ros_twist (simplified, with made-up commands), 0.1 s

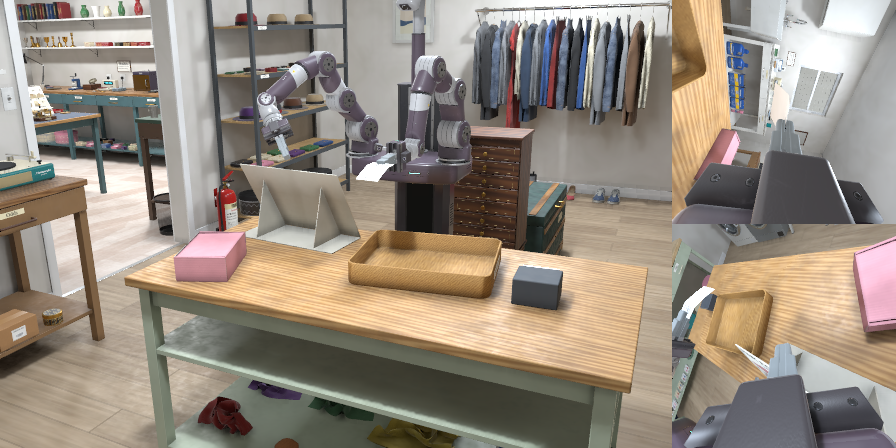R 552 -239 1106, 42 57 -70, 47 -80 -37, 0. L 549 114 1103, 100 -8 -5, 5 -1 100, 0. Base. Camera 2345 909 1514, -84 -45 -30, -47 88 -2

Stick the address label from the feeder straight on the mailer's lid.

right_twist: {linear: {x: 0.000, y: 0.000, z: 0.000}, angular: {x: 0.00, y: 0.00, z: 0.00}}
right_gripper: {position: 0.000}
left_twist: {linear: {x: -0.019, y: -0.219, z: 0.071}, angular: {x: 0.02, y: -0.01, z: -0.03}}
left_gripper: {position: 0.000}
cmd_vel: {linear: {x: 0.000, y: 0.000}, angular: {z: 0.00}}
